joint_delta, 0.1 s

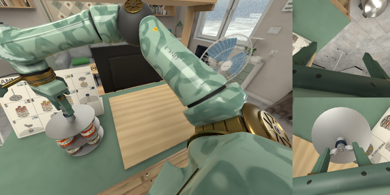R joints 134 13 -122 77 154 -93 154, 564 -82 219, 0 0 -100, 97 25 0, 53. L joints 91 64 -36 127 154 -153 120, 443 315 309, 43 -1 -90, -1 100 -1, 110. Torso joints 243. Base. Head -52 39. Camera 160 -67 488, 48 -61 -63, -78 -62 0

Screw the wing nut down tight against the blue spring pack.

R515493475503515520587510 L501500499500500500501500 B500500500
